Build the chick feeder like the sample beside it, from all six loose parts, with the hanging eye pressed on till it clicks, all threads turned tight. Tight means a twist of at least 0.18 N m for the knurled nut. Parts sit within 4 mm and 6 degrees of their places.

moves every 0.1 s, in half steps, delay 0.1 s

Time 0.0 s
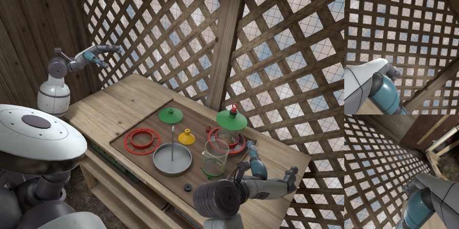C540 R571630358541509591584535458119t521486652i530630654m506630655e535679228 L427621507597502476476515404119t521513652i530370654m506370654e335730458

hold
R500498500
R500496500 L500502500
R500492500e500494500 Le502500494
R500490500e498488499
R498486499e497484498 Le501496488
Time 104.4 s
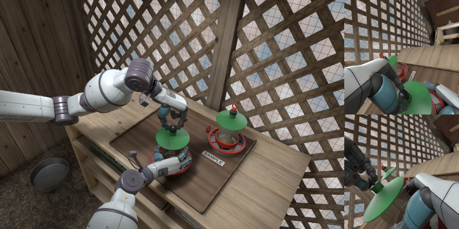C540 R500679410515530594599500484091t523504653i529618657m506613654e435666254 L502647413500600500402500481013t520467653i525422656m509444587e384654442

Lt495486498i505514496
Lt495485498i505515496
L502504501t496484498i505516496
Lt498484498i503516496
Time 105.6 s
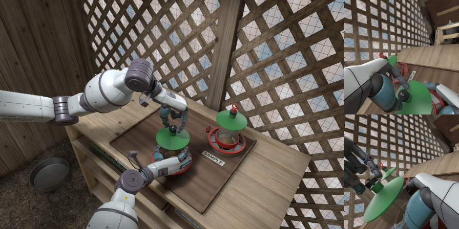C540 R500679410515530594599500484091t523504653i529618657m506613655e435667254 L502648413500600500402500481011t506465653i539424656m509444587e384654442

Lt513503500i488498500
Lt507495499i494505499
Lt503488498i499512497
Lt502487498i501514497
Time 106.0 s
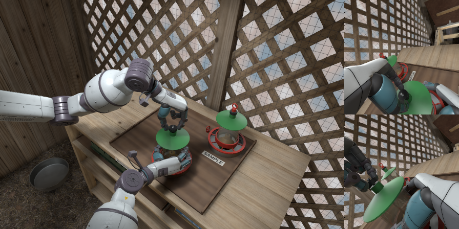C540 R500679410515530594599500484091t523504653i529618657m507613655e435666254 L502648413500600501402500481014t521468653i524422656m509444587e384654442

Lt498489498i502513497
Lt497489498i503513497
Lt496488498i505513497
Lt496487498i506514497
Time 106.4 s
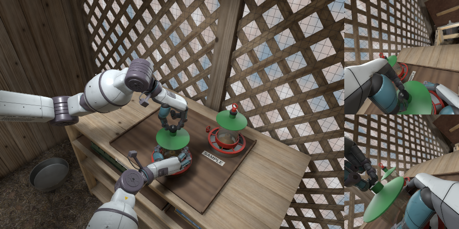C540 R500679410515530594599500484091t523504653i529618657m507613655e435666254 L502648413500600500402500481013t518466653i526423656m509444587e384654442

Lt496486498i506514496
Lt496485498i504515496
Lt498485498i502515496
Lt500485499i501515497
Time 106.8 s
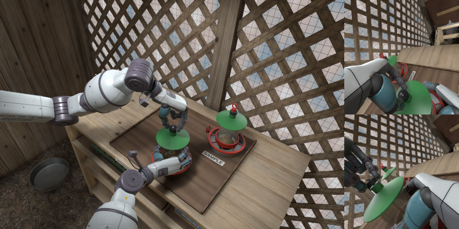C540 R500679410515530594599500484091t523504653i529618657m507613655e435666254 L502648413500600500402500481007t509462653i535427656m509444587e384654442

Lt502486499
Lt496499500i504501500
Lt495502500i505498500
Lt497504500i503496500
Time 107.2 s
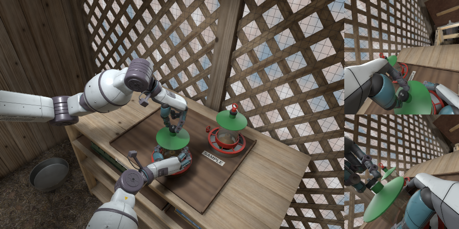C540 R500679410515530594599500484091t522504653i529618657m507614655e435666254 L501647413500600501402500481001t504459653i541431656m509444587e384654442

L502504501t503507500i497493500
Lt511510500i489490500
Lt517510500i484491500
Lt515506500i486495500
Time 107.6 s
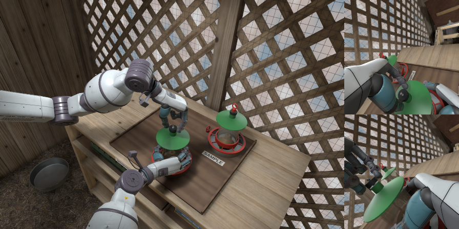C540 R500679410515530594599500484091t522504653i529618657m507613655e435666254 L502648413500600501402500481016t512469653i532420656m509444587e384654442

Lt510499499i492503499
Lt504491498i497510498
Lt502487498i500513497
Lt498488498i501513497
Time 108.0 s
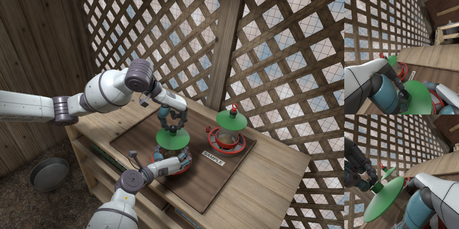C540 R500679410515530594599500484091t522504653i529618657m507613655e435666254 L502648413500600500402500481013t521467653i524422655m509444587e384654442

Li503512497
Lt497489498i504512497
Lt496488498i506513497
Lt495487498i506514496
Lt495486498i505515496
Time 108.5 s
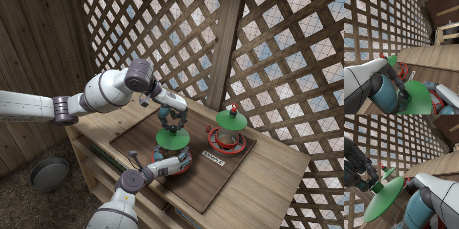C540 R500679410515530594599500484091t522504653i529618657m507613655e435666254 L502648413500600500402500481012t518466653i528423656m509444587e384654442

Lt496485498i503515496
Lt498484499i501515497
Lt500484499i499515497
Lt496497500i503503500
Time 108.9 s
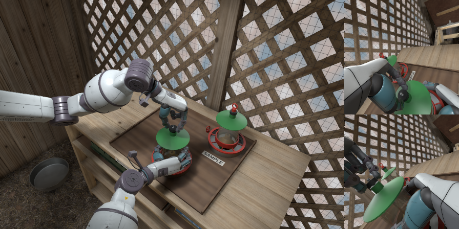C540 R500679410515530594599500484091t522504653i529618657m507614655e435666254 L501648413500600501402500481006t508462653i537428656m509444587e384654442

Lt495500500i504500500
Lt496502500i504498500
Lt500504500i500495500
Lt509508500i493491500
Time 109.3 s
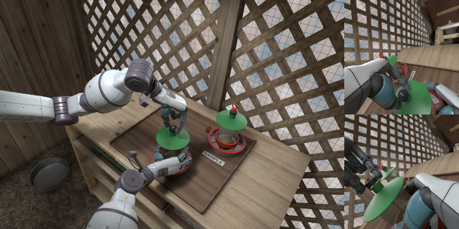C540 R500679410515530594599500484091t522504653i529618657m507614655e435666254 L502648413500600501402500481004t501461653i543429656m509444587e384654442

Lt516510500i486490500
Lt517508500i484493500
Lt511502499i489499499
Lt505494498i495507498
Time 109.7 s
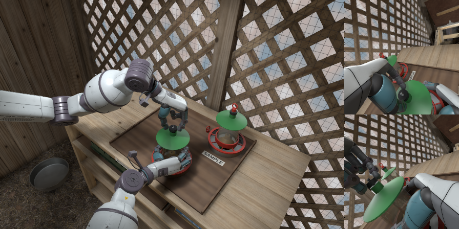C540 R500679410515530594599500484091t522504653i529618657m507614655e435666254 L502648413500600501402500481019t519471654i527419656m509444587e384654442

Lt503488498i500513498
Lt499487498i501514497
Li502513497
Lt498488498i504513497
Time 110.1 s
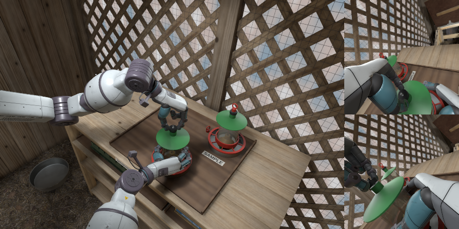C540 R500679410515530594599500484091t522504653i529618657m507614655e435666254 L502648413500600500402500481014t520468653i524422656m509444587e384654442

Lt497487498i505514497
Lt496486498i506515496
Lt496485498i505515496
Lt496485498i504516496
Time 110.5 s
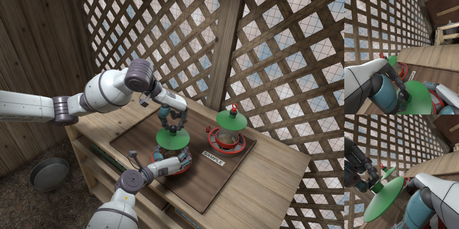C540 R500679410515530594599500484091t522504653i529618657m507614655e435666254 L502648413500600500402500481011t514466653i531423656m509444587e384654442

Lt498485498i502516496
Lt500485498i500515496
Lt496497500i503504500
Lt496500500i504501500
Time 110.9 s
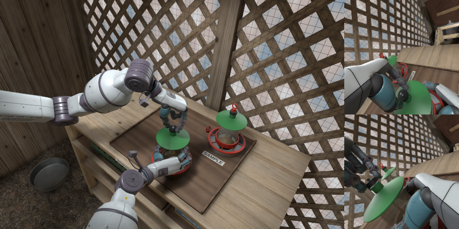C540 R500679410515530594599500484091t522504653i529618657m507614655e435666254 L501648413500600500402500481002t506459653i539430656m509444587e384654442

Lt495502500i504498500
Lt498504500i502497499
Lt505508500i496493500
L500502500t513510500i488490500
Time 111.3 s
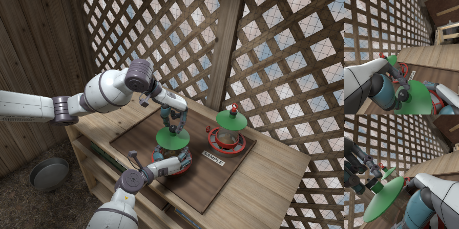C540 R500679410515530594599500484091t522504653i529618657m507614655e435666254 L502648414500600500402500481006t502462653i542428655m509444587e384654442

Lt517509500i483491500
Lt514504500i487496500
Lt508497499i493504499
Lt504489498i498511498
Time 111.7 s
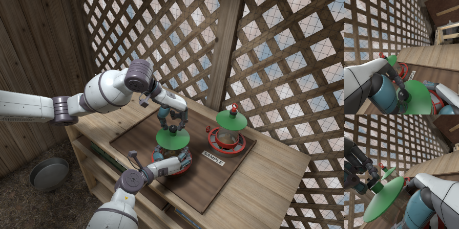C540 R500679410515530594599500484091t522504653i529618657m507614655e435666254 L501648413500600501402500481019t520471653i525419656m509444587e384654442

Lt502486498i500514497
Lt499489498i502513497
Lt498490498i503513497
Lt497489498i505513497
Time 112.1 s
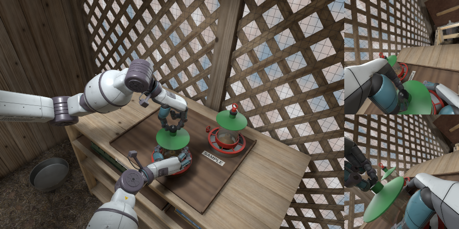C540 R500679410515530594599500484091t522504653i529618657m507614655e435666254 L502648413500600500402500481013t521466653i524422655m509444587e384654442

Lt496488498i506514497
Lt495487498i506514496
Lt496486498i505515496
Lt497485499i503515497
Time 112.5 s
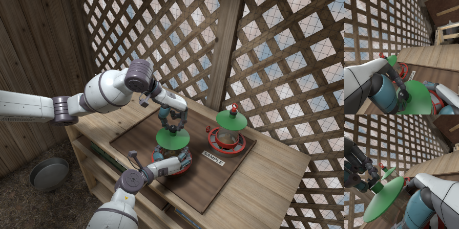C540 R500679410515530594599500484091t522504653i529618657m507614655e435666254 L502648413500600500402500481010t514465653i531424656m509444587e384654442

Lt499485499i501515497
Li499514497
Lt496499500i503502499
Lt495502500i504499499
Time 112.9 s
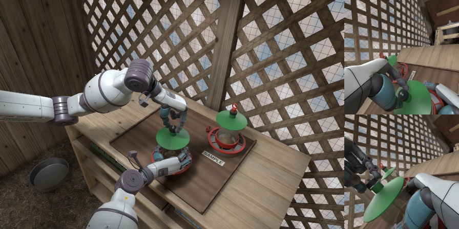C540 R500679410515530594599500484091t522504653i529618657m507614655e435666254 L501648413500600501402500481001t505459653i540431656m509444587e384654442

Lt496503500i503497500
Lt502506500i499494500
Lt510509500i491491500
Lt516510500i484491500
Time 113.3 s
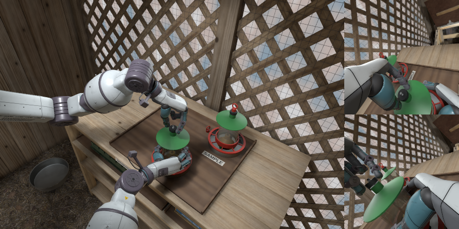C540 R500679410515530594599500484091t522504653i529618657m507614655e435666254 L501648413500600500402500481008t503463653i541426655m509444587e384654442

Lt516508500i485493500
Lt510500500i490501500
Lt505492499i496508499
Lt503487498i500514498
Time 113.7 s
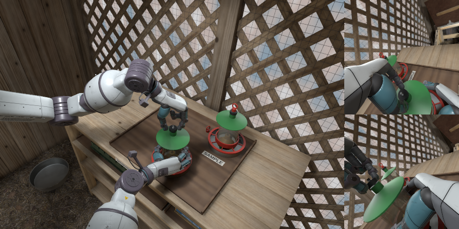C540 R500679410515530594599500484091t522504653i529618657m507614655e435666254 L501648413500600501402500481019t520471653i525419656m509444587e384654442

Lt499488498i502514497
hold
Lt497489498i504513497
Lt496488497i505513496
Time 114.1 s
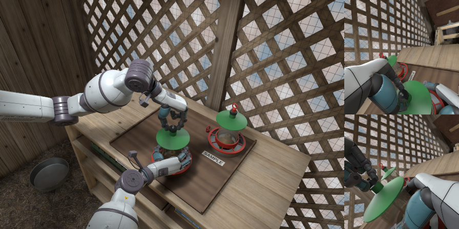C540 R500679410515530594599500484091t522504653i529618657m507614655e435666254 L502648413500600501402500481013t520467653i524422656m509444587e384654442

Lt495487498i506514496
Lt495486498i505515496
Lt496485498i504516496
L502502501t498484498i503516496
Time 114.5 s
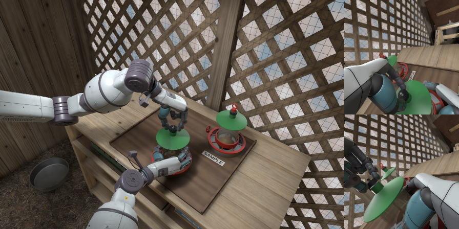C540 R500679410515530594599500484091t522504653i529618657m507614655e435666254 L501648413500600501402500481011t513465653i532424656m509444587e384654442

Lt500484498i500516496
Lt496496500i503504500
Lt495500500i503500500
Lt495502500i504498500
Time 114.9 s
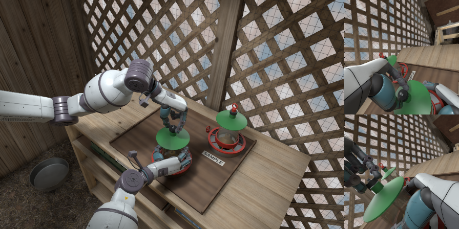C540 R500679410515530594599500484091t522504653i529618657m507614655e435666254 L501648413500600500402500481003t505460653i541430656m509444587e384654442

Lt499504500i501496500
Lt507508500i494492500
Lt514510500i486491500
Lt517508500i483492500
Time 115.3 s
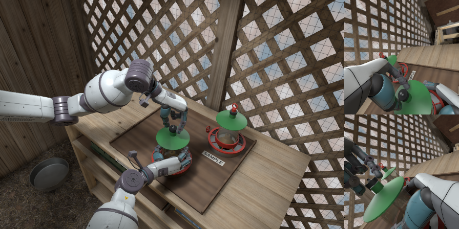C540 R500679410515530594599500484091t522504653i529618657m507614655e435666254 L502648414500600500402500481011t506466653i539424656m509444587e384654442

Lt513503500i488498500
Lt507495499i494506499
Lt503489498i499512497
Lt502487498i501514497
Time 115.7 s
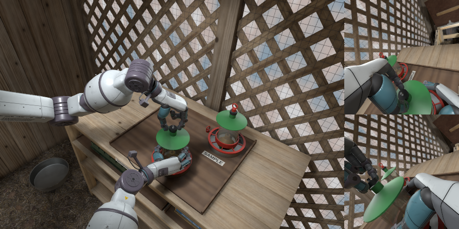C540 R500679410515530594599500484091t522504653i529618657m507614655e435666254 L502648413500600500402500481017t521470653i524420656m509444587e384654442

L500502500t499488498i503513497
Lt498488498i504513497
Lt496488498i505514497
Lt496487498i505514496
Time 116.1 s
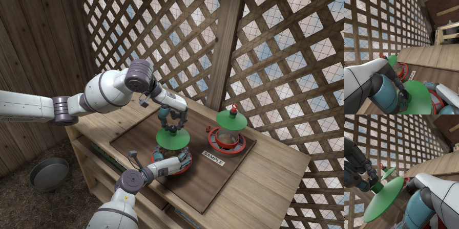C540 R500679410515530594599500484091t522504653i529618657m507614655e435666254 L502648413500600500402500481013t519466653i526422656m509444587e384654442

Lt496486498i505515496
Lt497485498i504515496
Lt499485499i503516497
Lt500485499i501515497
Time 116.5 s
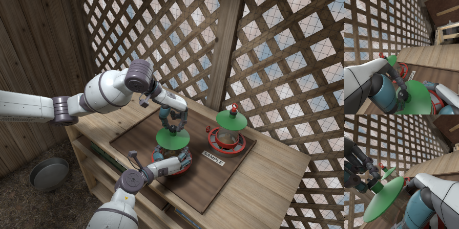C540 R500679410515530594599500484091t522504653i529618657m507614655e435666254 L502648413500600500402500481008t510463653i534426656m509444587e384654442

Li499514497
Lt496500500i503501499
Lt495503500i504498499
Lt497504500i503496500
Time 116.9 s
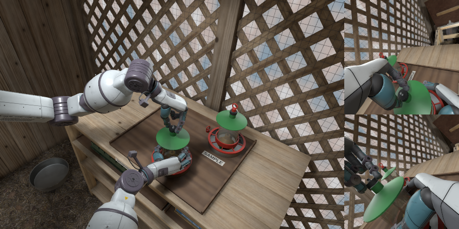C540 R500679410515530594599500484091t522504653i529618657m507614655e435666254 L501648413500600500402500481000t504458653i540431656m509444587e384654442

Lt503507500i497493500
Lt512510500i490491500
Lt517510500i484491500
Lt515506500i486495500
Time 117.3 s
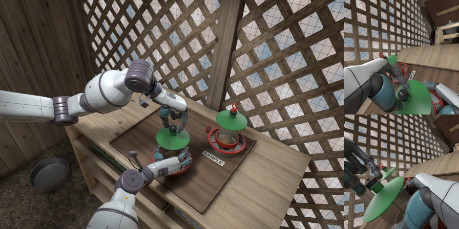C540 R500679410515530594599500484091t522504653i529618657m507614655e435666254 L501648413500600500402500481011t506466653i538424655m509444587e384654442

Lt509499499i492502499
Lt504491498i497510498
Lt502487498i500514498
Lt499489498i502513497
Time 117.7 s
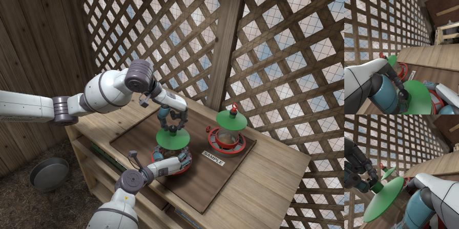C540 R500679410515530594599500484091t522504653i529618657m507614655e435666254 L502648413500600500402500481015t521468652i524421655m509444587e384654442

Lt498489498i503512497
Lt497489498i504512497
Lt496488498i505513497
Lt495487498i505514496
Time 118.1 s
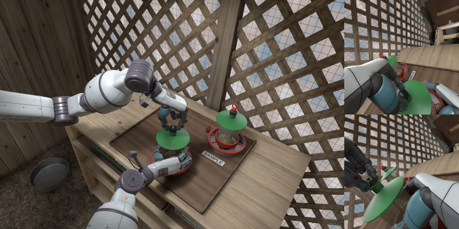C540 R500679410515530594599500484091t522504653i529618657m507614655e435666254 L502648413500600500402500481012t518466653i527423656m509444587e384654442

Lt495486498i505515496
Lt497485498i504515496
Lt498485499i502515497
Lt501485499i500515497
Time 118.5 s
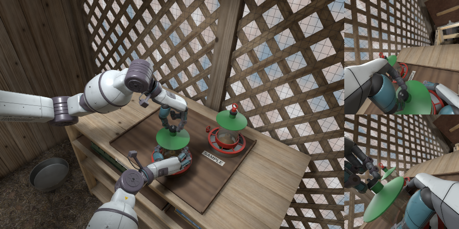C540 R500679410515530594599500484091t522504653i529618657m507614655e435666254 L501648413500600501402500481006t509462653i537427656m509444587e384654442

Lt496497500i503503500
Lt495500500i504500500
Lt496502500i504498500
Lt501505500i500495500
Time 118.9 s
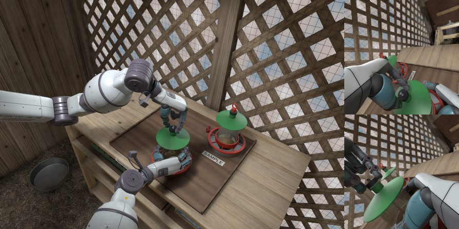C540 R500679410515530594599500484091t522504653i529618657m507614655e435667254 L501648413500600501402500481003t502460653i542430656m509444587e384654442

R500504500 L502502501t508509500i492491500
Lt515510500i485490500
Lt517508500i484492500
Lt512502499i489499499
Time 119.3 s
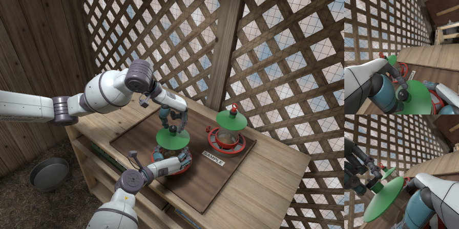C540 R500679410515530594599500484091t522504653i529618657m507614655e435666254 L502649413500600500402500481015t510468653i535422656m509444587e384654442

Lt506494499i495507499
Lt503487498i500513497
Lt499487498i502514497
hold
